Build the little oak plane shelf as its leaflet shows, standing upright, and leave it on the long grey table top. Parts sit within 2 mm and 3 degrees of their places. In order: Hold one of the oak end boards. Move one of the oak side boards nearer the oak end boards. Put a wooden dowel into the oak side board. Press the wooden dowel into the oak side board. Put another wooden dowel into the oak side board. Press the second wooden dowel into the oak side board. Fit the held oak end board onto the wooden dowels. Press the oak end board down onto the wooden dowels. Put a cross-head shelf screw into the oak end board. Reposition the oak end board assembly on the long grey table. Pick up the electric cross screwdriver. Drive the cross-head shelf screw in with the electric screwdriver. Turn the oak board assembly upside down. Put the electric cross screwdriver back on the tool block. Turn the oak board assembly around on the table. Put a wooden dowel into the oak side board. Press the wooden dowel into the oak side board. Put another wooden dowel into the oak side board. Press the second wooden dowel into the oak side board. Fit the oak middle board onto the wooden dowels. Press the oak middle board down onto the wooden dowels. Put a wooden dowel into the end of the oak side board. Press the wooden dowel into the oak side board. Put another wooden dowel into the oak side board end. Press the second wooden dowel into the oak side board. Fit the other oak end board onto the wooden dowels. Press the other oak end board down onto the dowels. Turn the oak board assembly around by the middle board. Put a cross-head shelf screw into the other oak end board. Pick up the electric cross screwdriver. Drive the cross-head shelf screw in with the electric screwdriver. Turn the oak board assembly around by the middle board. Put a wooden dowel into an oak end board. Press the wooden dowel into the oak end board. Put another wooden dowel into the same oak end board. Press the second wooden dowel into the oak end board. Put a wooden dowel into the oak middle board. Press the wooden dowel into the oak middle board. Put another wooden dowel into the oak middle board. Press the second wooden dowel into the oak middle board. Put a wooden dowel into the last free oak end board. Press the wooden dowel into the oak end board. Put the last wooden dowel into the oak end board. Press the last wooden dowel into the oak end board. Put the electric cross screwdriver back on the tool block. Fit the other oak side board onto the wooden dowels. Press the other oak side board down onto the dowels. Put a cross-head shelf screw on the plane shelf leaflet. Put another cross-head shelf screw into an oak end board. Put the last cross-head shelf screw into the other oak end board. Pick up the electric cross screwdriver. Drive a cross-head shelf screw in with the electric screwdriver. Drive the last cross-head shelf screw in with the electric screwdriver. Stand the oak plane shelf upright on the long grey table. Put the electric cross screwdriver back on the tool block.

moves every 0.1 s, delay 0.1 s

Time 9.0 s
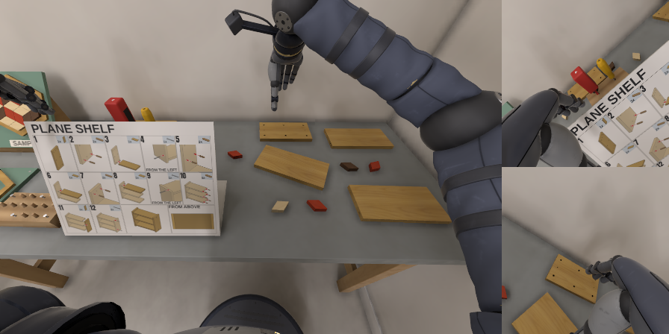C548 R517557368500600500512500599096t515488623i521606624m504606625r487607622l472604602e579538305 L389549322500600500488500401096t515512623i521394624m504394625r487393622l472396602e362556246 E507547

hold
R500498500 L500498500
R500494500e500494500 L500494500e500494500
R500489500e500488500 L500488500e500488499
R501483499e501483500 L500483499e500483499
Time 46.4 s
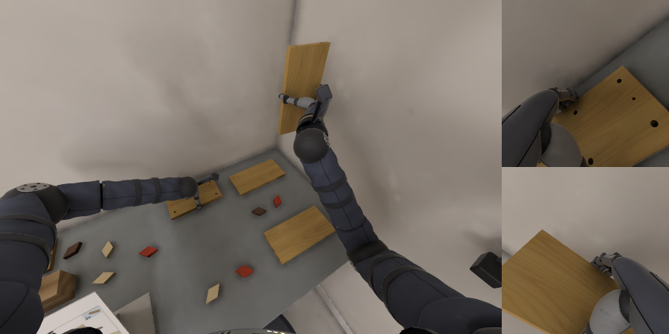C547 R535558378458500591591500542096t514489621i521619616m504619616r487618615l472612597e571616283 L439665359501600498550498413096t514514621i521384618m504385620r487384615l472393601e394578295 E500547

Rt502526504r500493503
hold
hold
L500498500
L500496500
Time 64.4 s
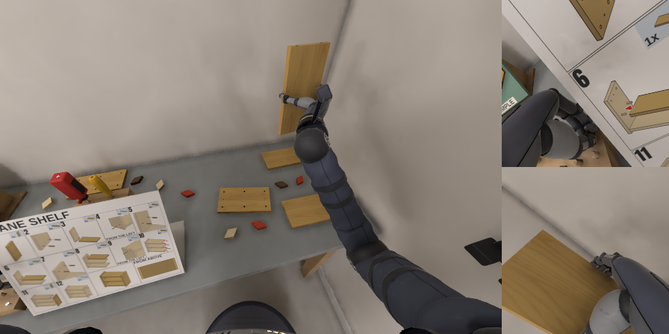C547 R536558378458500591591500542096t515490621i521619616m503620616r487619615l472612597e571616283 L326655278500600500534500406000t516459625i524444626m506448625r490460564l479461558e379586194 E500547

hold
hold
hold
hold
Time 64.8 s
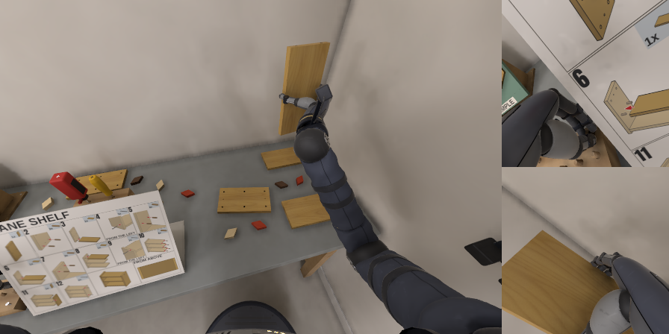C547 R536558378458500591591500542096t514490621i521619616m504620616r487619615l472612597e571616283 L326655278500600500534500406000t516459625i524444626m506448625r490460564l479460558e379586194 E500547

hold
hold
hold
hold
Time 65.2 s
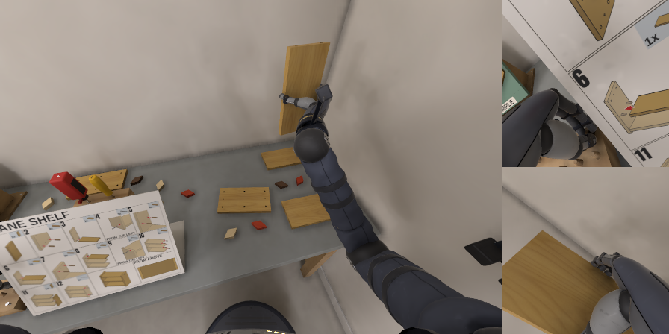C547 R536558378458500591591500542096t514490621i521619616m504620616r487619615l472612597e571616283 L326655278500600500534500406000t516459625i524444626m506448625r490460564l479460558e379586194 E500547

Rt502525504
hold
hold
hold
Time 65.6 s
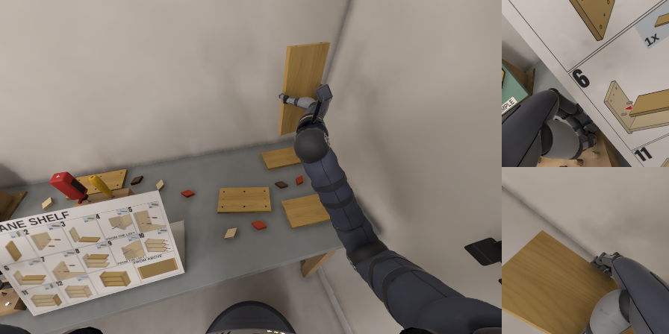C547 R536558378458500591591500542096t514489621i521619616m504619616r487619615l472612597e571616283 L326655278500600500534500406000t516459625i524444626m506448625r490460564l479460558e379586194 E500547

hold
hold
hold
hold
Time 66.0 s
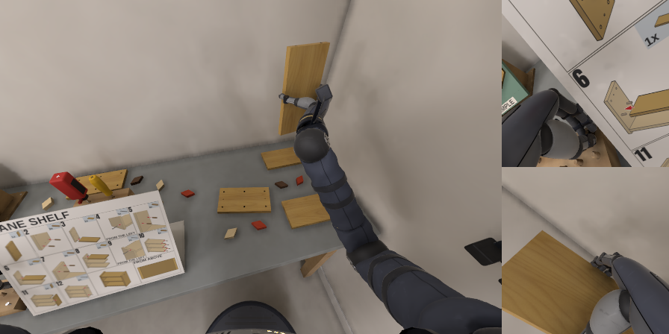C547 R536558378458500591591500542096t514489621i521619616m504619616r487619615l472612597e571616283 L326655278500600500534500406000t516459625i524444626m506448625r490460564l479460558e379586194 E500547

Rt503526503m500495501
hold
L500496500
L500492500
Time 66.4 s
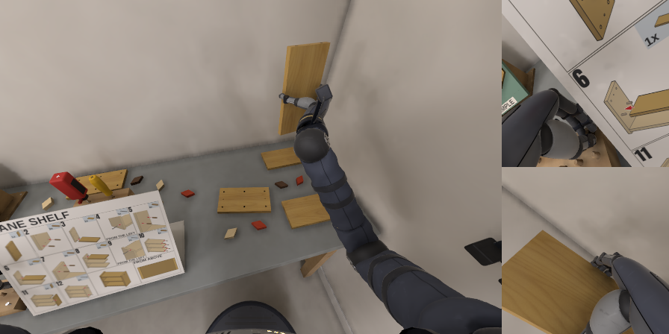C547 R536558378458500591591500542096t515490621i521619616m503619616r487619615l472612597e571616283 L326655278500600500534500406000t516459625i524444626m506448625r490460564l479460558e379586194 E500547

L500490499
L500489499
L501486500
L500480502e499495497
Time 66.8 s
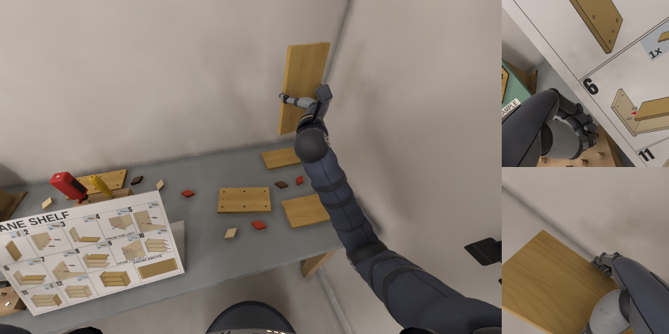C547 R536558378458500591591500542096t515490621i521619616m503619616r487619615l472612597e571616283 L326651278500600500534500406000t516459625i524444626m506448625r490460564l479460558e379584193 E500547

L500469506e497491498
Rt500525503r501494502 L500457511e493486501
L501451513e491483503
L501449514e491484505
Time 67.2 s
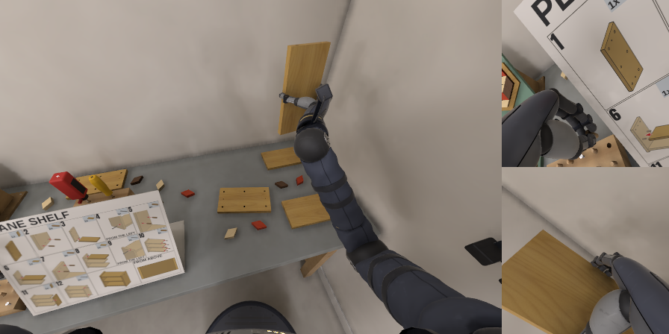C547 R536558378458500591591500542096t515490621i521619616m503619616r487619615l472612597e571616283 L326637280500600500534500406000t516459625i524444626m506448625r490460564l479460558e377580193 E500547

L501447515e490485508
L500447514e489485511
L500448514e489486513
L501448515e489487515
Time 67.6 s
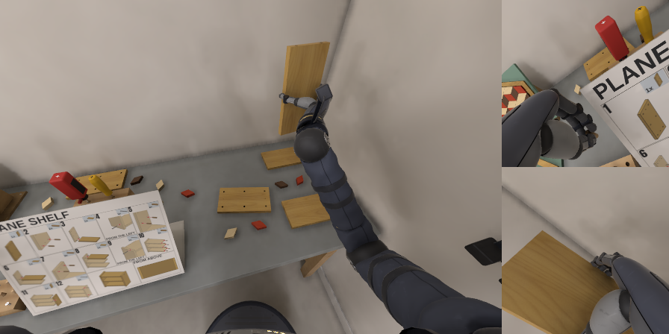C547 R535558378458500591591500542096t514490621i521619616m503619616r487619614l472612597e571616283 L326614287500600500534500406000t516459625i524444626m506448625r490460564l479460558e373573196 E500547

L506450516e489487516
L513453519e489487518
L525462522e491489516
L537474523e493491514
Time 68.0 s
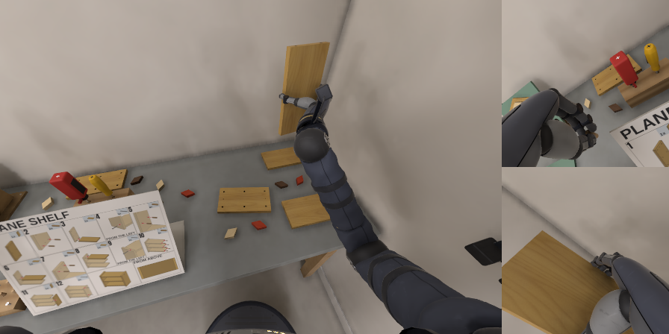C547 R536558378458500591591500542096t514490621i521619616m503619616r487619614l472612597e571616283 L329592294500600500534500406000t516459625i524444626m506448625r490460564l479460558e368568203 E500547

Rt503525504m501495502r501495502 L544486523e495493510
L548495523e496495509
L550499523e495494512
L549500522e494492516
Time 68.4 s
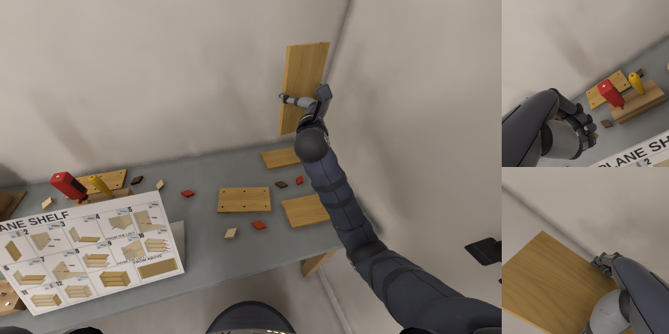C547 R535558378458500591591500542096t515490621i521619616m504619616r487619614l472612597e571616283 L347585305500600500534500406000t516459625i524444626m506448625r490460564l479460558e366565208 E500547

L549500522e493491519
L550500522e493490523
L550500522
L549500522
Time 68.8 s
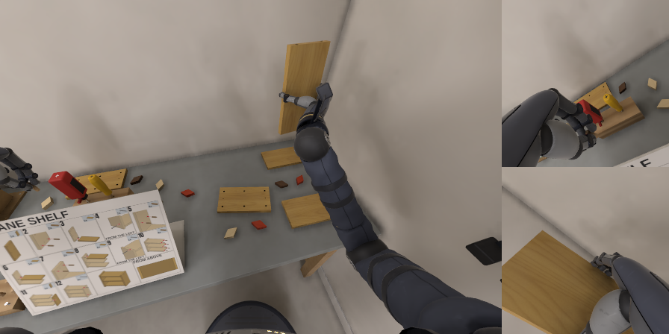C547 R536558378458500591591500542096t515489621i521619616m504619616r487619614l472612597e571616284 L369584315500600500534500406000t516459625i524444626m506448625r490460564l479460558e363560216 E500547

L549500522
L550500522
L550500522
L549500522
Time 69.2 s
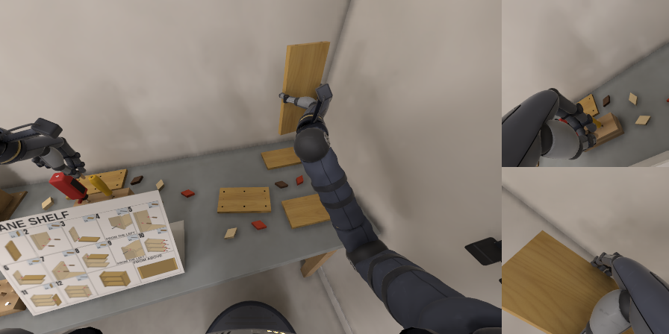C547 R536558378458500591591500542096t515489621i521619616m504619616r487619614l472612597e571616283 L391585325500600500534500406000t516459625i524444626m506448625r490460564l479460558e361553233 E500547

L549499522e508480551
L549499522
L549499523
L550501522
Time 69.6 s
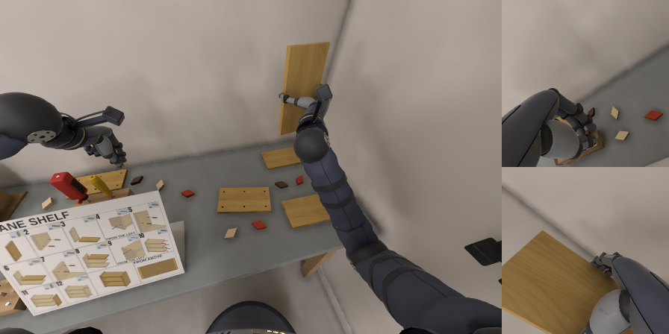C547 R536558378458500591591500542096t515489621i521619616m504619616r487619614l472612597e571616283 L413585335500600500534500406000t516459625i524444626m506448625r490460564l479460558e364545255 E500547

L550504521
Rt501525503m500495501 L549508520e528489548
L548514517e531492545
L546521515e533498542
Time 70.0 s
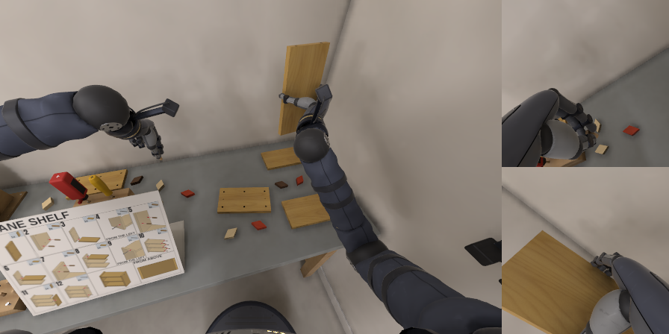C547 R536558378458500591591500542096t515489621i521619616m504619616r487619614l472612597e571616283 L435587345500600500534500406000t516459625i524444626m506448625r490460564l479460558e375539278 E500547

L544528512e533504538
L542532510
L541533509
L540534509
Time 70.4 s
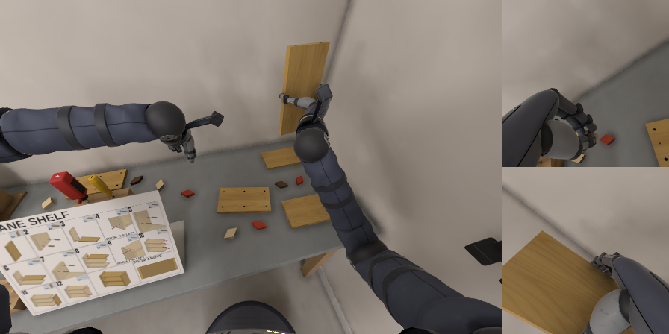C547 R535558378458500591591500542096t514490621i521619616m503620616r487619614l472612597e571616283 L455599351500600500534500406000t516459625i524444626m506448625r490460564l479460558e389540295 E500547

L540535508
L540535508e539518524
L540535509e540517521
Re500500501 L540534509e541520518
